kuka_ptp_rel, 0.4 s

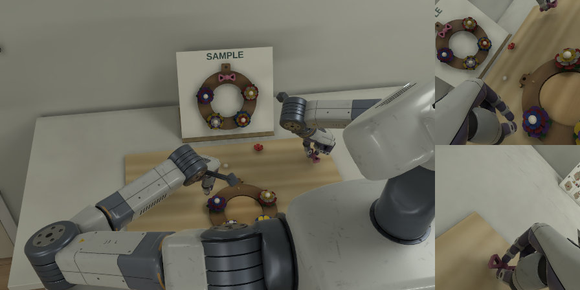R joints 79 15 -103 74 -120 101 -39, 597 -141 52, 0 0 -100, 19 -98 0, 1, tips 15 36 125, 16 60 126, 7 45 66, -10 42 59, -22 40 54. L joints 42 60 -61 121 45 -56 31, 485 192 78, 0 0 -100, -87 50 0, 0, tips 13 -40 125, 16 -55 125, 7 -44 68, -10 -41 61, -22 -40 55. Torso joints 768. Base. Camera -257 317 1006, 69 -13 -71, -16 -99 3

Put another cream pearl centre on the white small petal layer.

R: PTP_REL {A1 3.09, A2 -1.08, A3 -1.44, A4 8.87, A5 -2.70, A6 -1.96, A7 -6.12}
R: GRIP(0.0)
L: PTP_REL {A1 4.38, A2 3.12, A3 -0.43, A4 -13.52, A5 15.14, A6 7.30, A7 -17.25}
L: GRIP(13.8)
L: SET_thumb({thumb_x 0.5, thumb_y 4.0, thumb_z 0.4})
L: SET_index({index_x -0.2, index_y -3.5, index_z -0.1})
L: SET_middle({middle_x 0.1, middle_y 0.0, middle_z 2.9})
L: SET_ring({ring_x 0.0, ring_y -0.1, ring_z 2.8})
L: SET_little({little_x 0.8, little_y 0.9, little_z 3.4})
SET_torso({t1 1.3})
